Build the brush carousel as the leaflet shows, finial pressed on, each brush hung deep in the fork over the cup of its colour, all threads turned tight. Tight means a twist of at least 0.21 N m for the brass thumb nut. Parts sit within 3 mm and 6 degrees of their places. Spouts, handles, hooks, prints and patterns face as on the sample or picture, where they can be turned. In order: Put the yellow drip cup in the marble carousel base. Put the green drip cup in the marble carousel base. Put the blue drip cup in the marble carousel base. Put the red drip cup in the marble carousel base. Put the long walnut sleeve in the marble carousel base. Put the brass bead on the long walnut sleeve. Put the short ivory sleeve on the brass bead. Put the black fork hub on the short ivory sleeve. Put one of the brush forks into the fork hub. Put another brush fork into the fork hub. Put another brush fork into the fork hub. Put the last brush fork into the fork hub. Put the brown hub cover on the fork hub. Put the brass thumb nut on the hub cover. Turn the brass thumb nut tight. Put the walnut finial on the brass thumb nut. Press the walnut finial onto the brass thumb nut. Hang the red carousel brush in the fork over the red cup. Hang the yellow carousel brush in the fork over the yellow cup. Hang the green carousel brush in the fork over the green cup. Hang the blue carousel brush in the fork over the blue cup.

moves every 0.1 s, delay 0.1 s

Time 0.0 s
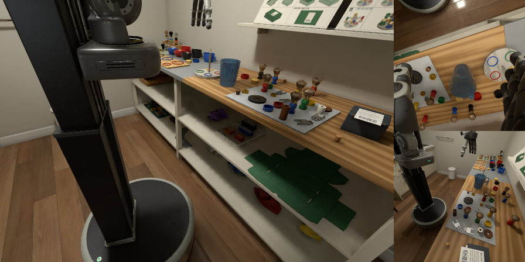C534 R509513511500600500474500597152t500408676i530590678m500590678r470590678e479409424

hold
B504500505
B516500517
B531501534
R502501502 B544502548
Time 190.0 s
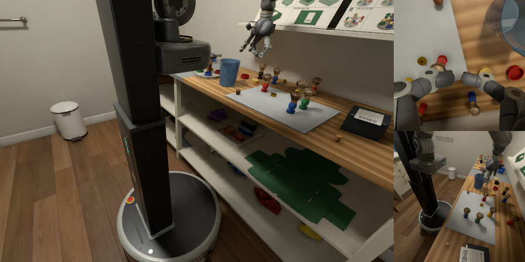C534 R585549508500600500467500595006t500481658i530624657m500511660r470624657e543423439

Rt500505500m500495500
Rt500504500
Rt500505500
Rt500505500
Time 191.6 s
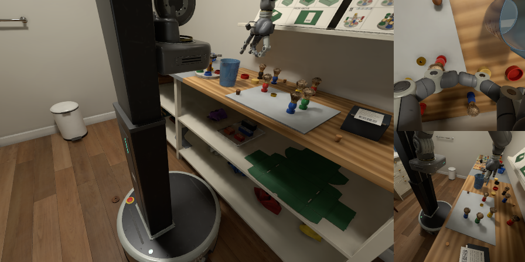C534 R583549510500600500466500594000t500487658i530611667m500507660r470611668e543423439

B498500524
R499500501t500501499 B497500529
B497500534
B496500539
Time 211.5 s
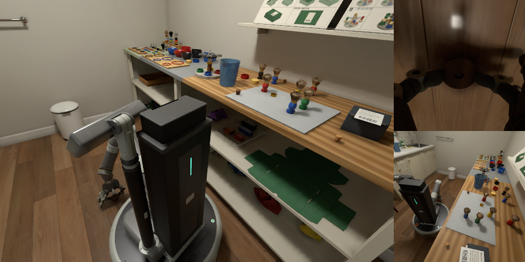C534 R355800465500600500418500442047t500463659i530601674m500534661r470601673e405645461

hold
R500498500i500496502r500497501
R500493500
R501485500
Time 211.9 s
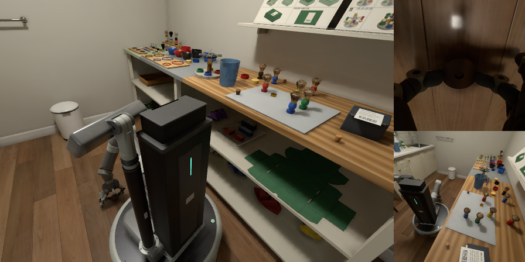C534 R355799465500600500418500442047t500463659i530596676m500534661r470595676e405644460

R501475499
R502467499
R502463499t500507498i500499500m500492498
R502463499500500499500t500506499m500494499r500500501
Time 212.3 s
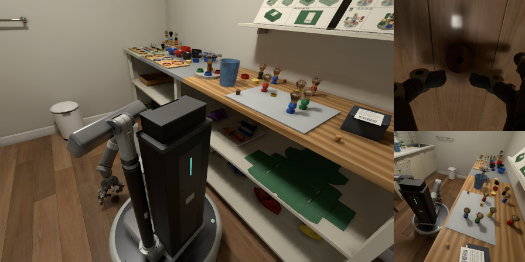C534 R356787465499600500418500442031t500469656i530595676m500524657r470595676e413635457

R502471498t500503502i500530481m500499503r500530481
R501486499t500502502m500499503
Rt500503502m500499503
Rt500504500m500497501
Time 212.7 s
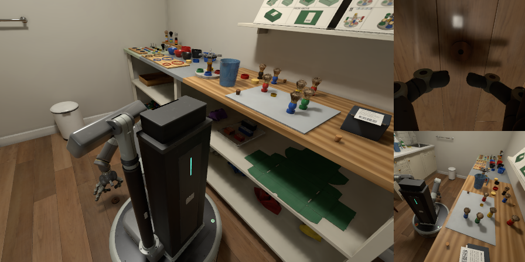C534 R357777465500600500418500442024t500473657i530620661m500521659r470620661e416630455

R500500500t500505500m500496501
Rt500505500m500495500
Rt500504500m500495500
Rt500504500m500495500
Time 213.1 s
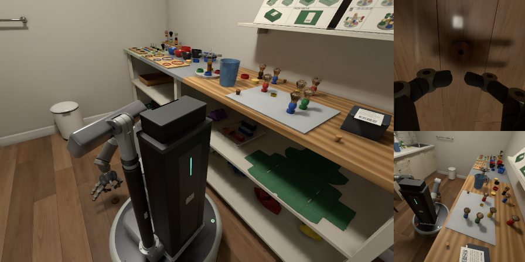C534 R357777465500600500418500442015t500478658i530624657m500517660r470624657e416630455

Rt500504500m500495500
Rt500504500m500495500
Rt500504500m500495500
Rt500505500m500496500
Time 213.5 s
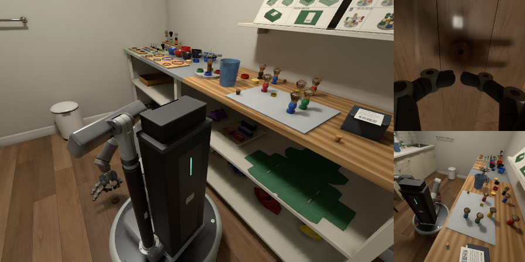C534 R357777465500600500418500442005t500482658i530624657m500511660r470624657e416630455

Rt500498500m500507500
R500501500t500488500m500517500
R500502500t500479501m500525500
R500505500t500479503m500522504
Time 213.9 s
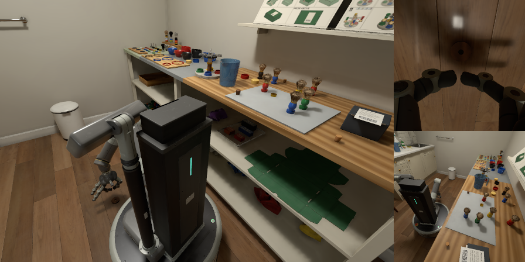C534 R357777465500600500418500442010t500482658i530624657m500515660r470624657e416630455

R500508500
R500511499
R499513499t500497501
R499515499
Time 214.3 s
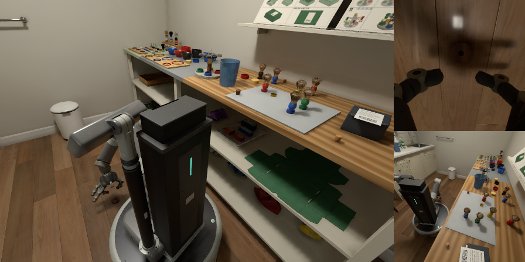C534 R357782465500600500418500442051t500462661i530624657m500536664r470624657e413633456

R499516499
R500518499
R500518499
R499518499
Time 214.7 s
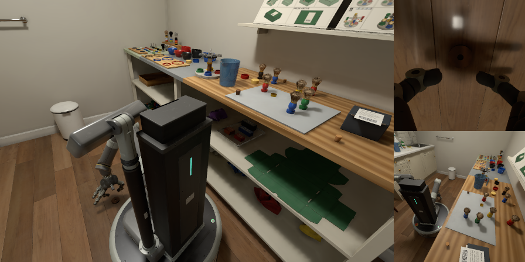C534 R356789464500600500418500442052t500461661i530624657m500537664r470624657e409638458

R499517500
R499515499
R500513499
R500511500
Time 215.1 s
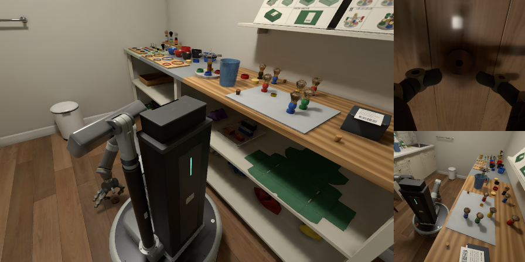C534 R356796464500600500418500442052t500461661i530624657m500537664r470624657e405643459

R500508500
R500506499
R500504499
hold
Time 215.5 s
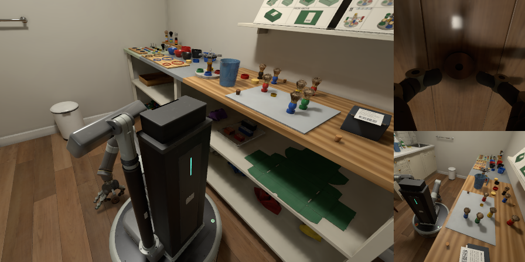C534 R356800464500600500418500442052t500461661i530624657m500537664r470624657e404645459

hold
R500506501
R500513501
R500515500
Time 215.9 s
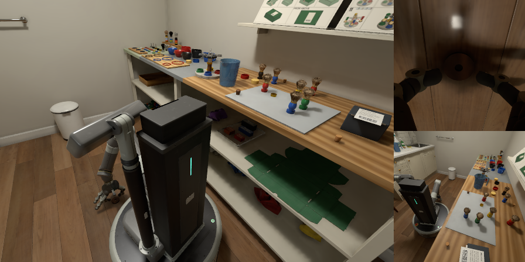C534 R356802464500600500418500442052t500461661i530624657m500537664r470624657e402647460

R499513500500500501500t500505497m500496496
R499509500t500506496
R500506500m500496497
R500503499t500499500m500500501
